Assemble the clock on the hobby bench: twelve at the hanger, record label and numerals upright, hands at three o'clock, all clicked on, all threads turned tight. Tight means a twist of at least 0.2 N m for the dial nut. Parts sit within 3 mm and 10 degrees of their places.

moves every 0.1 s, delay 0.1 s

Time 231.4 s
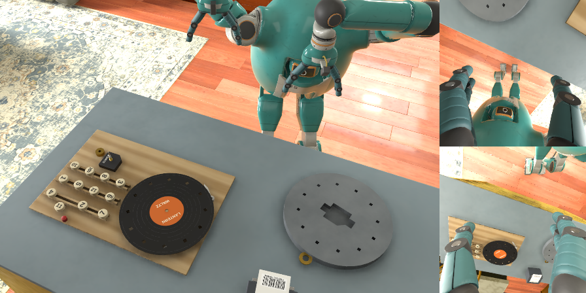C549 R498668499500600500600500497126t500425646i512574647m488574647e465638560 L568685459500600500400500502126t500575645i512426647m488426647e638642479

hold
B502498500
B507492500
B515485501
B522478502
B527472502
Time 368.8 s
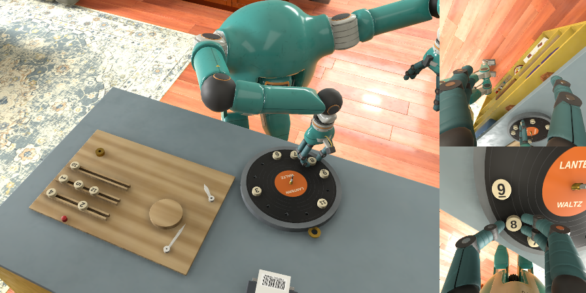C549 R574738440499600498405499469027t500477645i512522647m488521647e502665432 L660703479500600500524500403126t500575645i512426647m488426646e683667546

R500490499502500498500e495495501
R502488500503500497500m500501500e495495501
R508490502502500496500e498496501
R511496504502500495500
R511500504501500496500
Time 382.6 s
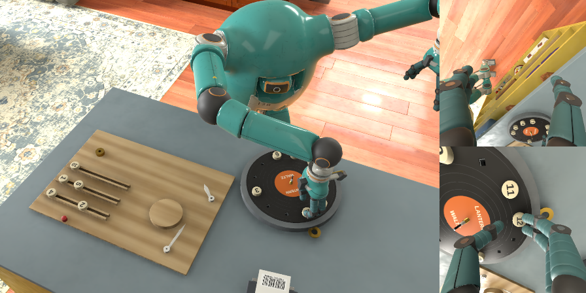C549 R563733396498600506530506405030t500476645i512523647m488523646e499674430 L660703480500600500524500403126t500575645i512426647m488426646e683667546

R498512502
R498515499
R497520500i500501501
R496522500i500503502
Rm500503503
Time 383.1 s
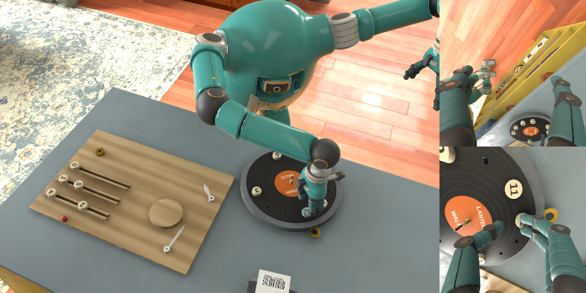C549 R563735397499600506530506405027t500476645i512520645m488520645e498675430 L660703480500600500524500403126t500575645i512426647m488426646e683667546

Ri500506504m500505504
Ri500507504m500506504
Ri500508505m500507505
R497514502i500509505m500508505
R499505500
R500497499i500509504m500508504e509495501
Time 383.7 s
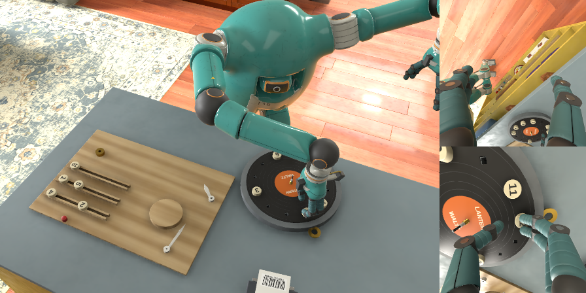C549 R563735397499600505530505405027t500476645i512520645m488520645e498675430 L660703480500600500524500403126t500575645i512426647m488426646e683667546

R501492498i500509504m500508504
R497485499501506500500i500508502m500507502
R490477501500514500500i500498499m500498499
R478479500500523500500i500495497m500495497
R465489500500530500500
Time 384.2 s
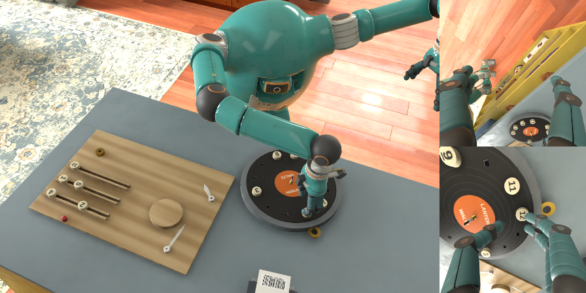C549 R561728397498600508521508402035t500476645i512528649m488528649e498671430 L660703479500600500524500403126t500575645i512426647m488426646e683667546

R455498500500534500500i500497498
R450501500499534500500
R447500501499534500500
R447500501500535500500e452493515
R447501501500535501500
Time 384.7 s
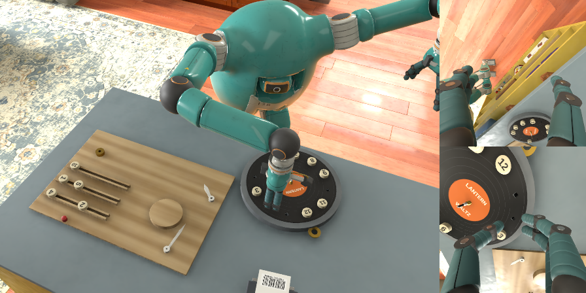C549 R537726397503600506462507408030t500476645i512523646m488523647e473668434 L660703479500600500524500403126t500575645i512426647m488426646e683667546

R448500500500534501500
R447500501500534501500
R447500501500534501500
R448501501500534501500
R448501500500535501500
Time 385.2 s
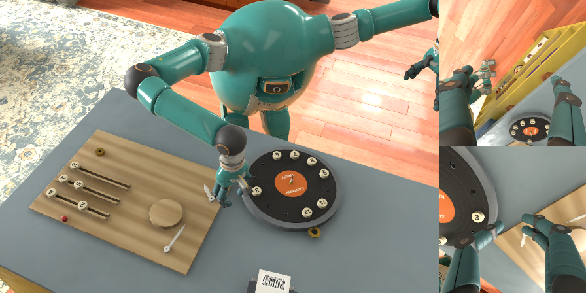C549 R509726397505600503414506449030t500476645i512523646m488523647e450666445 L660703479500600500524500403126t500575645i512426647m488426646e683667547

R448500500500535501500e472498525
R447500501500534501500
R448500501500534501500
R447501501500534501500
R448500500500534501500
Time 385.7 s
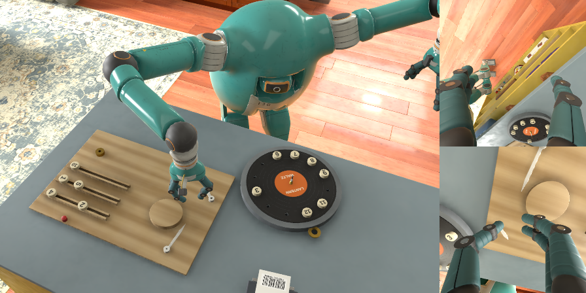C549 R481726398505600499401505512030t500476645i512523646m488523647e434667459 L660703480500600500524500403126t500575645i512426647m488426646e683667547

R448500500501534501500
R448500500501534501500
R448500500501534501500
R448500501501534501500
R448501501501534501500
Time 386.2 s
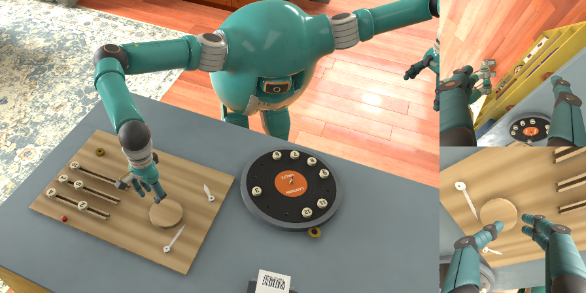C549 R452726398503600498428504569030t500476645i512523646m488523647e426669469 L660703479500600500524500403126t500575645i512426647m488426646e683667547

R447500500501534501500
R447500500501534501500
R448500501500534501500
R448501501500534501500
R452502500501534501500
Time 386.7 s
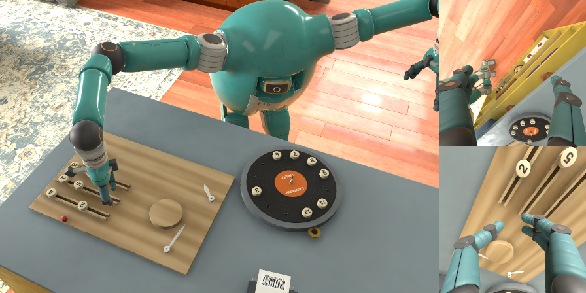C549 R424726398502600499483502599030t500476645i512523646m488523647e423670473 L660703479500600500524500403126t500575645i512426647m488426646e683667547

R459504499501533501500
R470509500501528501500
R483516500500519500500
R494517500500510500500
R499512500
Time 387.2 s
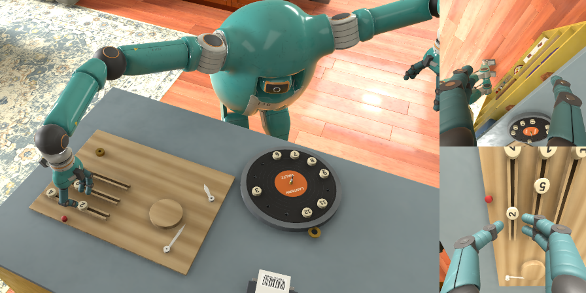C549 R405730398501600500536500593030t500476645i512523646m488523647e425672470 L660703479500600500524500403126t500575645i512426647m488426646e683667547

R500507500
hold
hold
hold
R499504500
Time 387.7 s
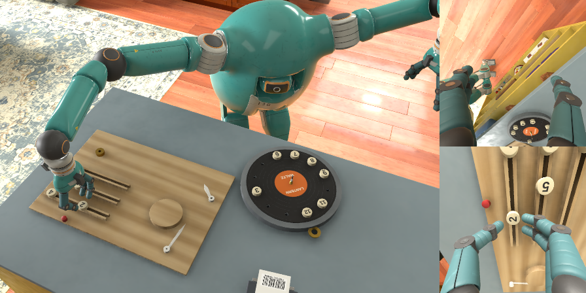C549 R405734398501600500539500592030t500476645i512523646m488523647e425672470 L660703479500600500524500403126t500575645i512426647m488426646e683667546

R499509500
R499512500
R500512500
R500509500
R501505500
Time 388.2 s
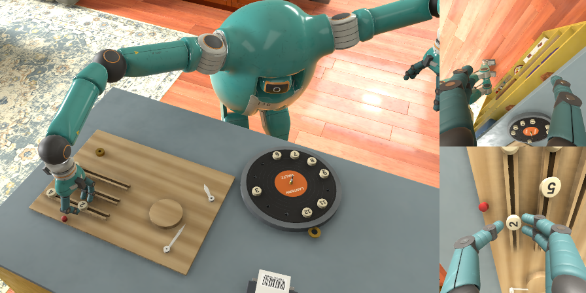C549 R404739398501600500539500592030t500476645i512523646m488523647e424673469 L660703479500600500524500403126t500575645i512426647m488426646e683667546

R500502500
R500501500
hold
hold
Rt500503500i500497500m500496500
Rt500504500i500496500m500495500
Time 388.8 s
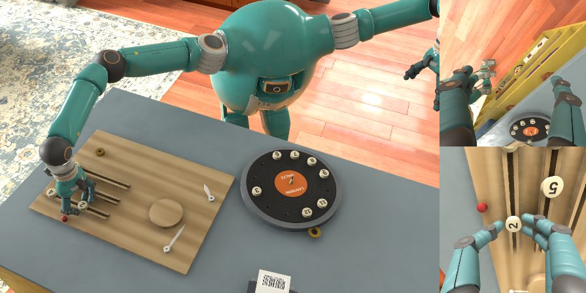C549 R405740398501600500539500592029t500476645i512523646m488523647e424673469 L660703479500600500524500403126t500575645i512426647m488426646e683667546

Rt500504500m500495500
Rt500504500i500496500m500495500
Rt500504500i500496500m500495500
Rt500499501m500500499
Rt500502499i500499500m500498499
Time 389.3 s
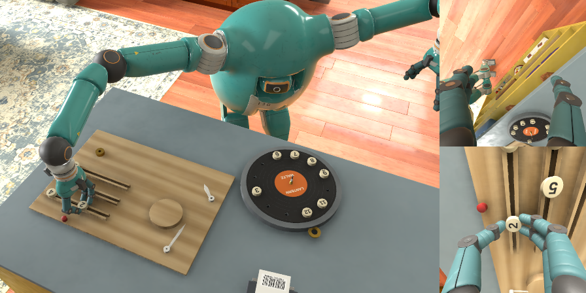C549 R404740398501600500539500592020t500480646i512518646m488517647e424673469 L660703479500600500524500403126t500575645i512426647m488426646e683667546

Rt500506498i500497499m500495498
Rt500510496i500495498m500492498
Rt500508497m500494498
Rm500494498
Rm500493498
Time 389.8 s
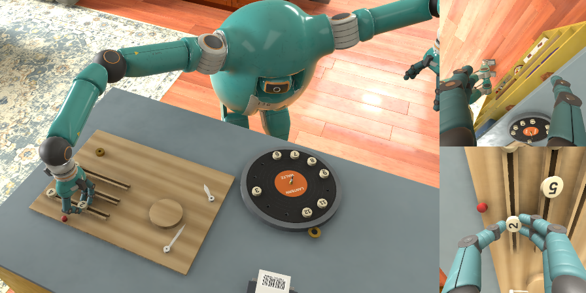C549 R404740398501600500539500592018t500482645i512517646m488517646e424673469 L660703479500600500524500403126t500575645i512426647m488426646e683667546

hold
Ri500495498
R500499500
R500494500t500508497i500494498
R500487500
R501476500
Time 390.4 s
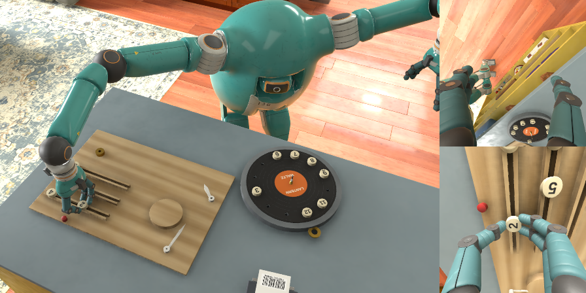C549 R404739398501600500539500592018t500482645i512517646m488517646e424673470 L660703479500600500524500403126t500575645i512426647m488426646e683667546

R504468500500499500500
R516474500500496500500t500509497m500492497
R529486500500493500500
R545495500500492500500i500493498
R558499500500491500500m500492498
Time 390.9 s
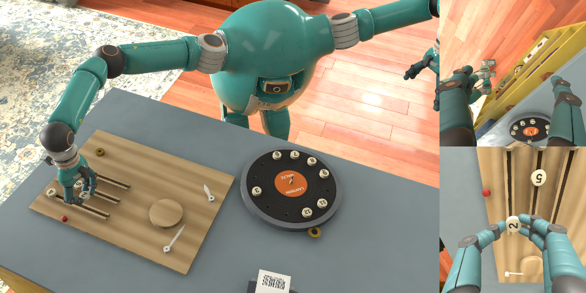C549 R411727398501600500534500594018t500482645i512517646m488516646e424671472 L660703480500600500524500403126t500575645i512426647m488426646e683667546

R564500500500491500500
R566500500500491500500t500510497
R566500500501491500500
R566500500501491499500
R566500500500491499500e513496481
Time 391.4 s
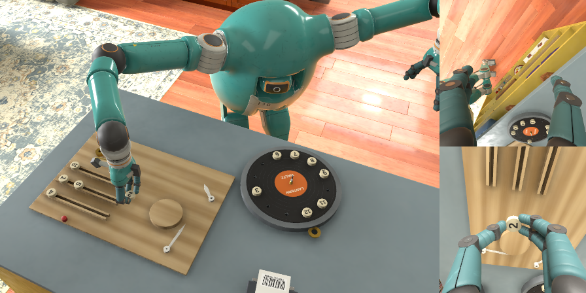C549 R448726398500600500516500599018t500482645i512517646m488517647e426670468 L660703480500600500524500403126t500575645i512426647m488426646e683667546

R566500500500491499500
R566499500500491499500
R566501501500491500500
R566500500500491500500
R566500500500491499500e532498469
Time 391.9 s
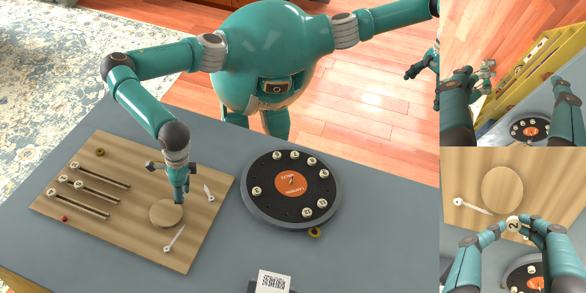C549 R480726399500600500501500600018t500482645i512517646m488517647e434669458 L660703479500600500524500403126t500575645i512426647m488426646e683667546

R565500500500491499500e535495471
R565500500500491500500
R565500500500491500500
R564501500500491499500
R558501500500492499500
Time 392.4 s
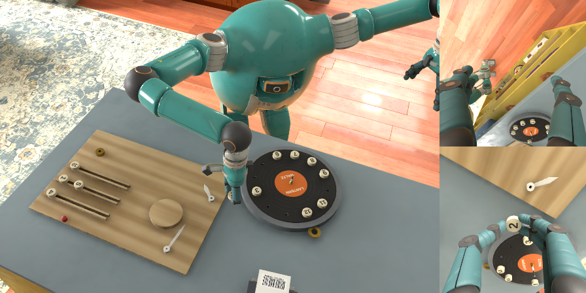C549 R515726399499600500484500599018t500482645i512517646m488517647e454668442 L660703479500600500524500403126t500575645i512426647m488426646e683667546

R549503500500492500500
R532506500500493500500e526500491
R516509500500496499500
R505510500500498499500
R501511500
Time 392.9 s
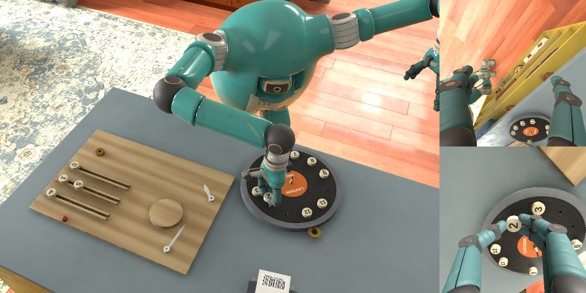C549 R537729399500600500472500596018t500482645i512517646m488517647e471669434 L660703479500600500524500403126t500575645i512426647m488426646e683666546

R500510500
R500508500
R500505500
R500503500
hold
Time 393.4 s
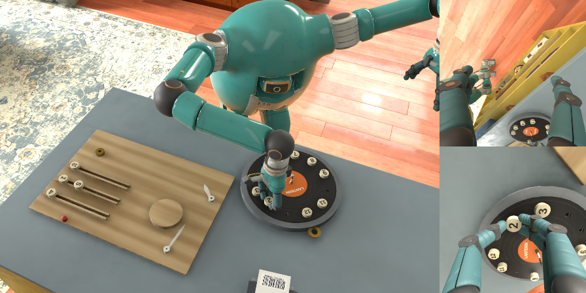C549 R537733399500600500471500596018t500482645i512517646m488517647e471671433 L660703479500600500524500403126t500575645i512426647m488426646e683667547

hold
hold
R500503501500499500500
R500506501500498500500
R500508500
R500508500
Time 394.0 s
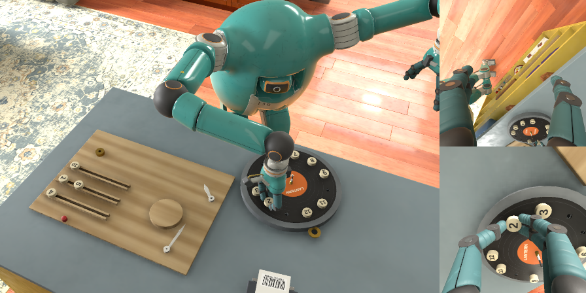C549 R538735399500600500469500595018t500482645i512517646m488517647e471672433 L660703479500600500524500403126t500575645i512426647m488426646e683667547

R500506500
R500505500
hold
R500505500
hold
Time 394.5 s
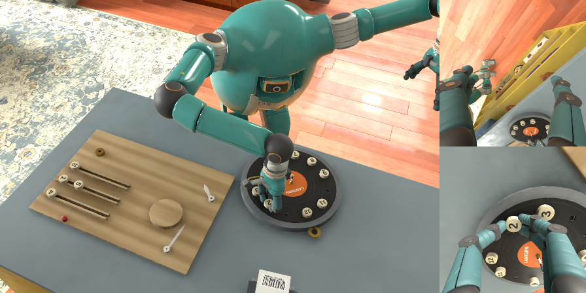C549 R538736399500600500469500595017t500482645i512517646m488516647e471673433 L660703480500600500524500403126t500575645i512426647m488426646e683666547

hold
R500501500
R500498500
R500496500
R500494500
R500495500
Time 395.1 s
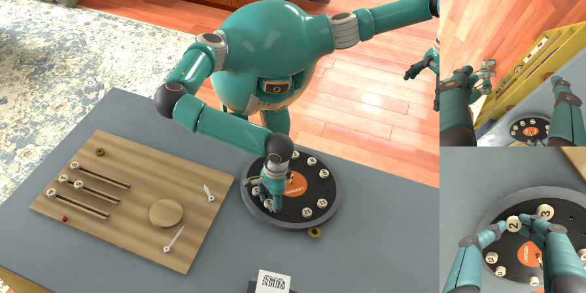C549 R538736399500600500469500595018t500482645i512517646m488517647e472672433 L660703479500600500524500403126t500575645i512426647m488426646e683667547

hold
hold
hold
R499502501
R499504501500500499500
R499505500
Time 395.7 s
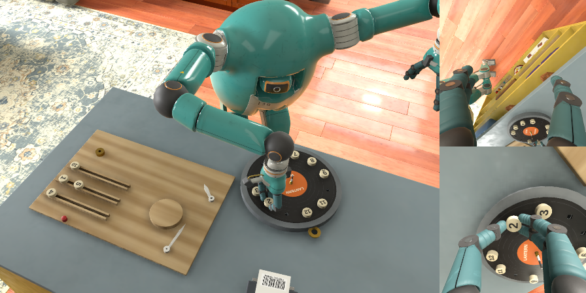C549 R537735399500600500469500595018t500482645i512517646m488517647e471672433 L660703479500600500524500403126t500575645i512426647m488426646e683667547

R500505500
R500505500
R500504500
hold
hold
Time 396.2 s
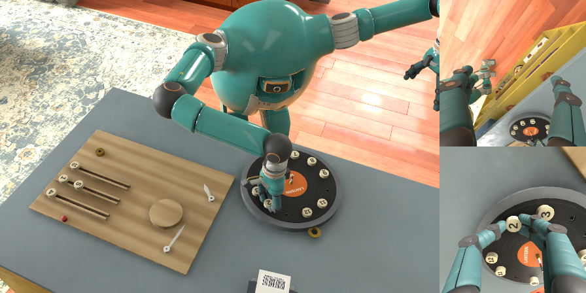C549 R537737399501600500469500595018t500482645i512517646m488516647e471673433 L660703480500600500524500403126t500575645i512426647m488426646e683666547

hold
hold
R500500501t500508497i500495498m500494498
Rt500503499i500498499m500498499
Rt500499500i500501500m500501500
Rt500498500i500502500m500502500
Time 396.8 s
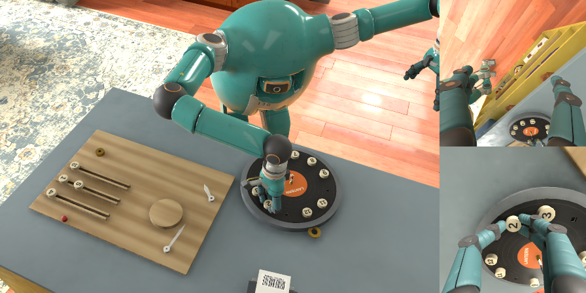C549 R537737399501600500469500595018t500481645i512517646m488516647e471673433 L660703479500600500524500403126t500575645i512426647m488426646e683667547

Rt500497500i500504500m500504500
Rt500497500i500504500m500504500
hold
Rm500503500
R500499500
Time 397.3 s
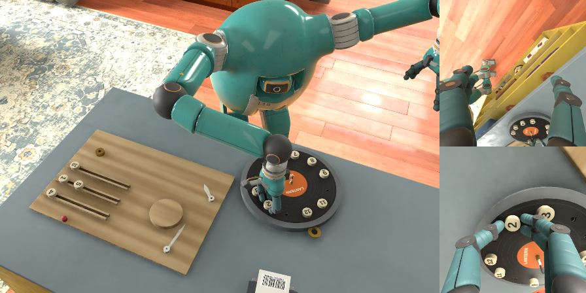C549 R537737399501600500469500595027t500477646i512522646m488521647e471673433 L660703479500600500524500403126t500575645i512426647m488426646e683667547

R500493500499500500500
R501488499497500500500
R502488494496500500500i500501501
R503493489495500499500
R504499489496499499500
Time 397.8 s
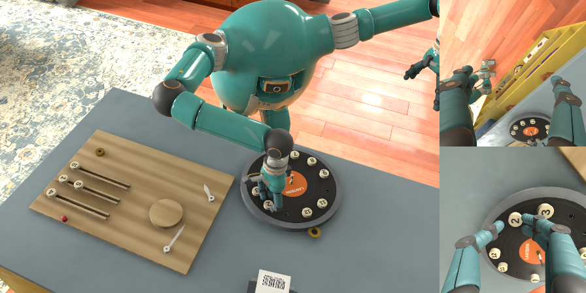C549 R538733397501600496469504595029t500476646i512523647m488523647e471671434 L660703480500600500524500403126t500575645i512426647m488426646e683666547

R503503492497499499500
R500509497498500499500
R497514501
R495516502
R495519501i500502501
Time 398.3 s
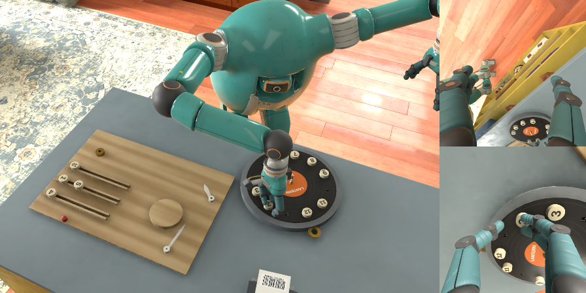C549 R539734395504600491469509595026t500476646i512520645m488520645e470672434 L660703480500600500524500403126t500575645i512426647m488426646e683666547

R495519500i500504502m500504502
Ri500506503m500506503
Ri500508504m500508504
Ri500509505m500510505
R496515498i500511505m500511505
R498508499i500512506m500512506
R499500501i500512506m500513506
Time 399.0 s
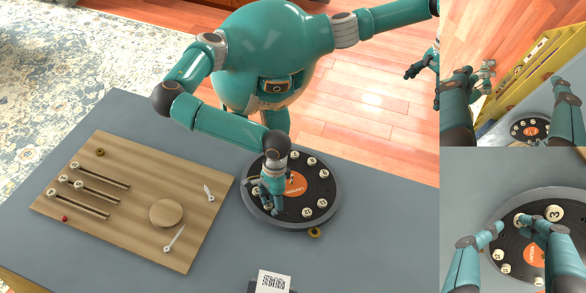C549 R538735396504600492469509595024t500476646i512518644m488518644e470673434 L660703480500600500524500403126t500575645i512426647m488426646e683666547

R499494502i500513505m500513505
R498489503m500512503e498491503
R492482502500503500500i500505500m500506500
R482477502500505500500i500495498m500495498
R465484505500507500500i500493497m500492497
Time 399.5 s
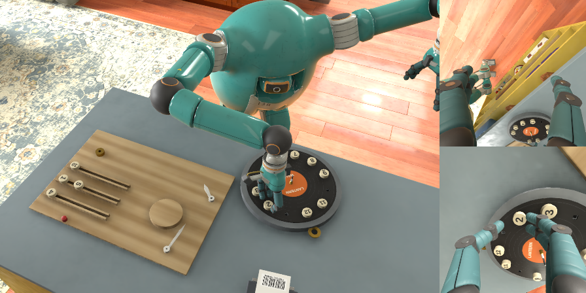C549 R537730396503600492470509595037t500476646i512531650m488531650e469669435 L660703480500600500524500403126t500575645i512426647m488426646e683667546

R449494507501508500500i500494498
R438500509502509501500
R435501509502509501500
R435501509501509500500
R435500510501508500500
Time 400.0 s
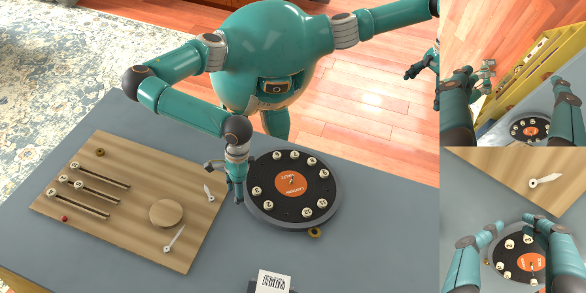C549 R510726400501600493485507599030t500476646i512524647m488524647e447668446 L660703479500600500524500403126t500575645i512426647m488426646e683667547

R434500510502508500500
R434500509502509500500
R434501509501509501500
R434501509501509501500
R434500509501509500500
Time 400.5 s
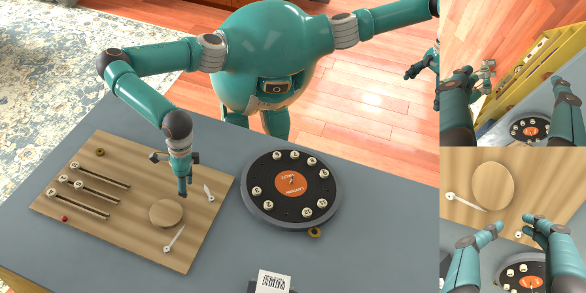C549 R475726405501600495501505600030t500476646i512524647m488523647e428669466 L660703479500600500524500403126t500575645i512426647m488426646e683667547

R435500509501508500500
R435500510502508501500
R434501510502509501500e490502525
R434501509501509500500e492502522
R434500509501509500500e494503517
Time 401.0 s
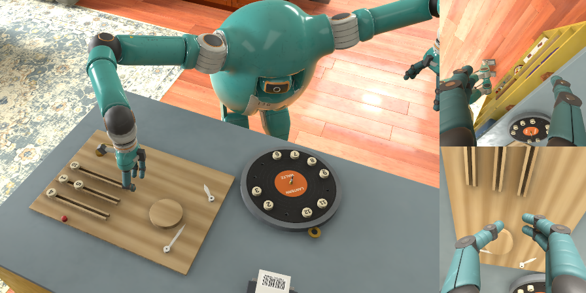C549 R439726410500600498517502598030t500476646i512524647m488523647e419669484 L660703480500600500524500403126t500575645i512426647m488426646e683667547

R434500509501509501500
R437501509501508501500
R444503508501508500500
R454506506501508500500
R471512504500506501500
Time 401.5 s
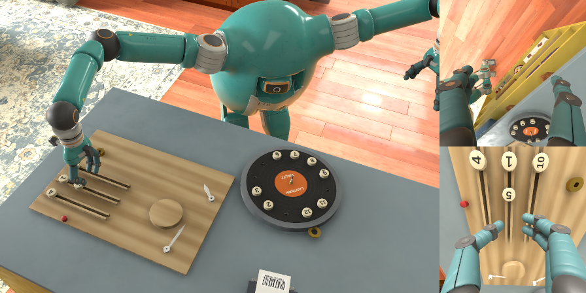C549 R405727415501600499533500594030t500476646i512524647m488523647e417670489 L660703480500600500524500403126t500575645i512426647m488426646e683667546

R486518502500504501500
R495516501
R499510500
hold
hold
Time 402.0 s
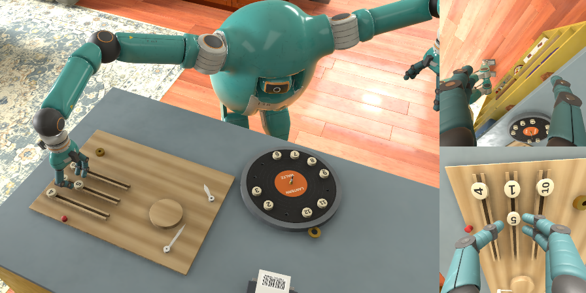C549 R397734416501600500539500592030t500476646i512524647m488523647e418670488 L660703479500600500524500403126t500575645i512426647m488426646e683667546

hold
R501505499
R501509499
R501512500
R501512500
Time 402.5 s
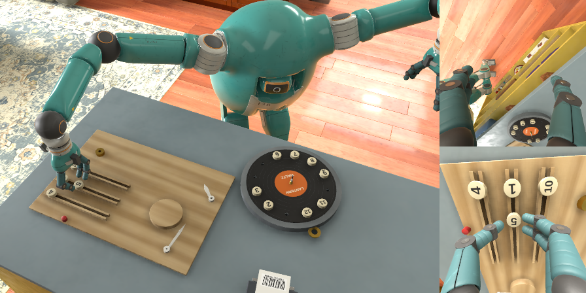C549 R397737416501600500539500592030t500476646i512524647m488523647e418670488 L660703479500600500524500403126t500575645i512426647m488426646e683667546

R501509500
R500505500
hold
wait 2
R500501500t500505500i500494500m500495500
hold
